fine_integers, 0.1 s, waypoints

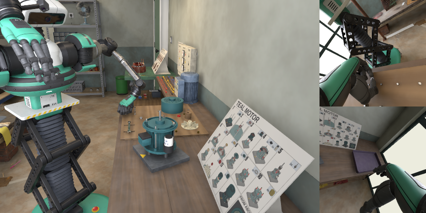R 461 -213 424, 0 0 -100, 100 0 0, 96, tips 15 -12 123, 21 106 124, 4 106 125, -13 107 122, -28 104 102. L 111 418 7, -1 0 -100, 36 93 -1, 1, tips 17 -35 106, 19 -57 107, 7 -44 69, -10 -40 61, -21 -39 56. Base. Camera 1041 -469 539, -56 75 -35, 80 60 0
46091,-21309,42411,-22218,-22187,10,9600,1496,-1204,12306,2110,10565,12424,396,10633,12532,-1253,10668,12163,-2814,10436,10223,11088,41789,669,-5793,-30796,67,61,1740,-3501,10560,1858,-5740,10651,656,-4384,6944,-972,-3986,6149,-2111,-3917,5554,0,0,0

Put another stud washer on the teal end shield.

46058,-21277,42485,-22215,-22209,-3,9600,1492,-1200,12307,2112,10562,12425,393,10631,12533,-1256,10665,12164,-2815,10434,10224,11128,42068,669,-5652,-30838,40,19,1757,-3741,10450,1895,-5545,10652,656,-4383,6647,-977,-3994,5981,-2095,-3909,5427,-6,3,2
